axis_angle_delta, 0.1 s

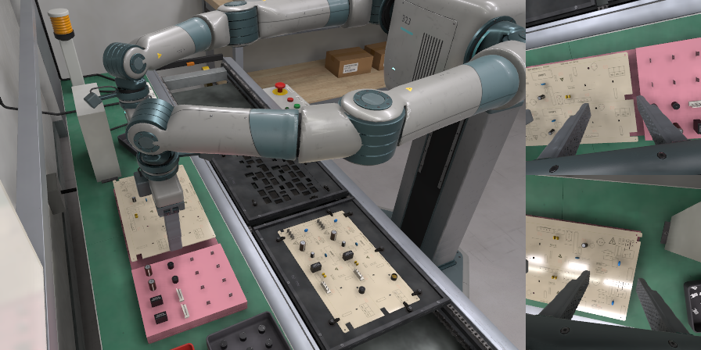R 809 -72 61, 0 14 -99, -1 -99 -14, 80. L 811 135 61, -1 -14 -99, 1 99 -14, 80. Base. Camera 886 752 662, -33 -72 -62, -91 41 1

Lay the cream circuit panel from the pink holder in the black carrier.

right position: 0.0 0.3 -1.7; rotation: 0.06 -0.98 -0.16 0.1
left position: 0.0 -0.2 -1.7; rotation: -0.58 -0.81 -0.01 0.4
base: 0.0 0.0 0.0
